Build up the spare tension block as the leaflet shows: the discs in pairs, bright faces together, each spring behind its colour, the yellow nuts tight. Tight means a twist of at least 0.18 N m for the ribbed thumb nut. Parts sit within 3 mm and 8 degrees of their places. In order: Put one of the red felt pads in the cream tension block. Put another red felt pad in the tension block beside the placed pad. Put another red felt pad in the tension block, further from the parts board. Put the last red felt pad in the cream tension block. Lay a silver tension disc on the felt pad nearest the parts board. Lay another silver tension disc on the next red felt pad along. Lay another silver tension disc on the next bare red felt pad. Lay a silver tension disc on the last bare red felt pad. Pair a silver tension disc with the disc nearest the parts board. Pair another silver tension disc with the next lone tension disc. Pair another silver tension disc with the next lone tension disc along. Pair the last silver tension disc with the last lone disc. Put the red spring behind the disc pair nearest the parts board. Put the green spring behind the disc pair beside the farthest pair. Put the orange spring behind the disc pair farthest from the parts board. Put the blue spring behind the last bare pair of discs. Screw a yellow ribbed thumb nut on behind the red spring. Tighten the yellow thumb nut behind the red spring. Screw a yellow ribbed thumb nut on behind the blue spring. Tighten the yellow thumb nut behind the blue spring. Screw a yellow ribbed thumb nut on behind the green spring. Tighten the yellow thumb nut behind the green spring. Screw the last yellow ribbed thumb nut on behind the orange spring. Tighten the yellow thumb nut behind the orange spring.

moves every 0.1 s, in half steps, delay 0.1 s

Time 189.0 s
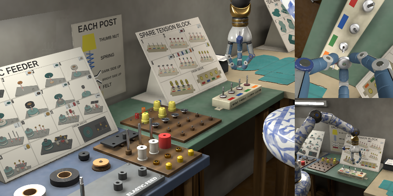C519 R582616669500600499424501565023t500481646i517510647m483510646e587521596

R537512542
R521522527
R511524513
R506522505
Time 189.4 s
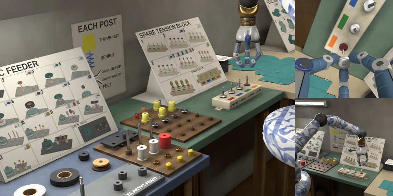C519 R589619677500600500424500565023t500481646i517510647m483510646e590526602

R500514500
hold
hold
Rt500504499i494495497
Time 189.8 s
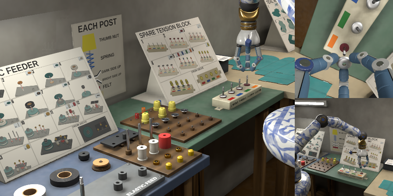C519 R589621677500600500424500565023t500481646i517510647m483510646e590527602

hold
R500502500
R500504498
R498508498
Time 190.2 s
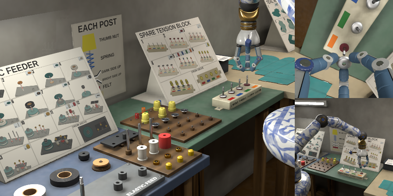C519 R589622677500600500424500565023t500480647i517509647m483510646e590527602

R498514498
R500518498
R500520500i493497497
R500518500
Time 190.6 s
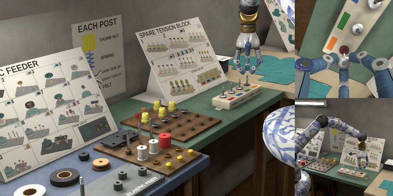C519 R589625677500600500424500565023t500480647i517509647m483510646e589528603

R500514500
R500510500
R500510500
R500512500
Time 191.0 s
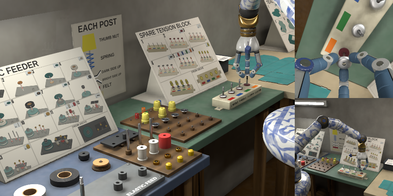C519 R589628677500600500424500565023t500480647i517509647m483510646e589529604

R500516498
R502518498
R500518500
R500520500
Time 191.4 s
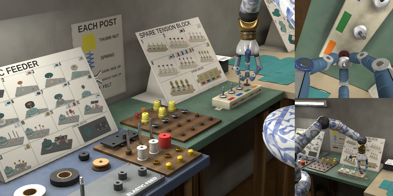C519 R589632677500600500424500565023t500481647i517509647m483510647e589531605

R500520500
R500516500
R500510500
R500506500
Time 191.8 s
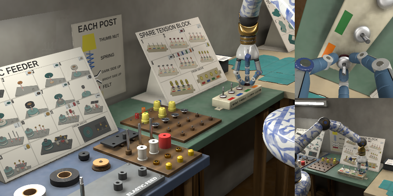C519 R589636677500600500424500565023t500480647i517509647m483510647e589533606

hold
hold
R500500500t500502499i497498499m503498499
R500498500t500501500i500500501m501500500
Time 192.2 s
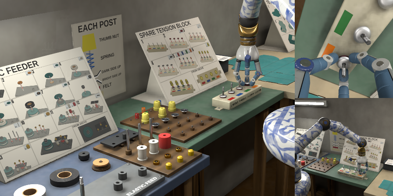C519 R589636677500600500424500565023t500480647i516509647m483510647e589533606

R500494500t500499500i501501500m499501500
R500488500t500498500i502501500m499501500
R500480500t500497500i502501499m498501500
R500472500t500497500i502501500m497501500
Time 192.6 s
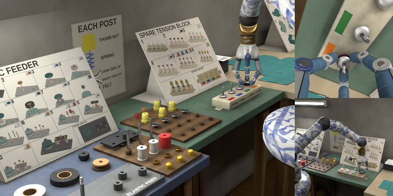C519 R589633677500600500424500565027t500478647i518510647m481511647e589532605

R500464500t500496500i505503500m496502500
R498456498
R489454489i503502500e492478479
R476456479
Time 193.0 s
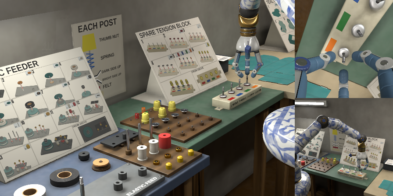C519 R588625676500600500424500565035t500474647i523513647m478512647e589527602

R458470465
R445486452
R434500442
R429506438
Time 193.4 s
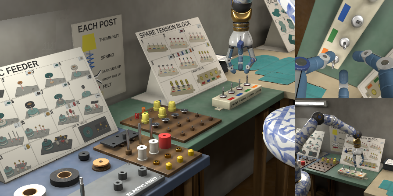C519 R577621666500600501424500565036t500474647i523513647m477512647e584521593

R425508433
R423508431
R421508431
R421508431
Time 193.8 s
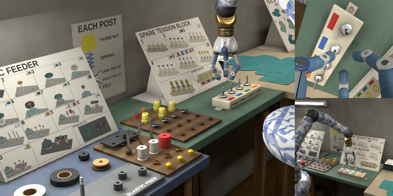C519 R560623651500600500424500565036t500474647i523513647m477512647e578518583

R421508433e467496456
R423508433e467500456
R421510431
R425508433
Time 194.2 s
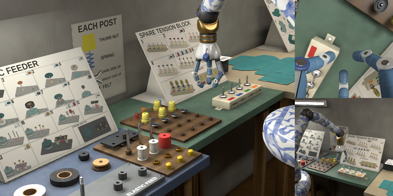C519 R543625636500600500424500565036t500474647i523513647m477512647e571517574

R429508438
R434510444
R443514451
R454516459
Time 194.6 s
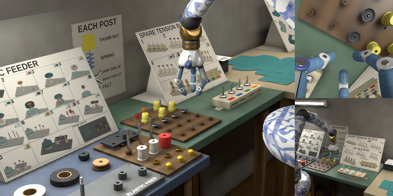C519 R529627623500600500424500565036t500474647i523513647m477512647e566519567

R471524473
R485530486
R494524497
R498516500
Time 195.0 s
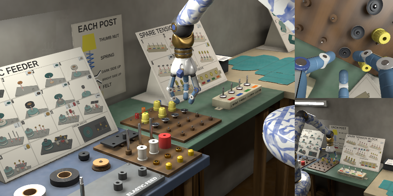C519 R524633619500600500424500565036t500474647i523513647m477512647e562522566

R500508500
hold
R500500500
hold
R500500500
R500504500
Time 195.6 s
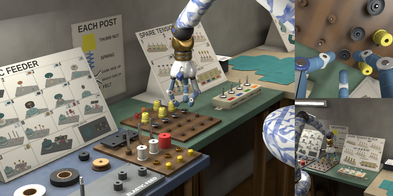C519 R524634619500600500424500565036t500474647i523513647m477512647e562522567

R500510500
R500518502
R500524502
R500526500
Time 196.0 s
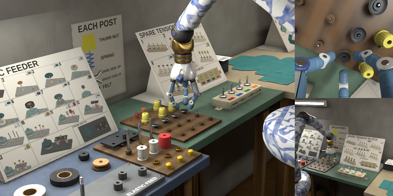C519 R524638619500600500424500565036t500474647i523513647m477512647e561524568

R500522500
R502514500
R500508500
R500504500
